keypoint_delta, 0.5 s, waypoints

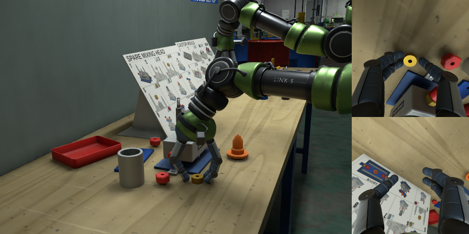R 161 190 1229, 0 100 -1, 34 -1 -94, 51, tips 0 -35 145, 12 33 147, -12 33 147. L 40 347 756, 1 100 0, -100 1 1, 32, tips 0 26 145, 12 -23 147, -12 -22 147. Base. Camera 365, -1 26 96, 100 3 0

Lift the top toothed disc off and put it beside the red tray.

R500500500499500504502500496t500500500i500500500m500500500 L501492501483499500515499500t500506500i500490500m500491500 B500500500
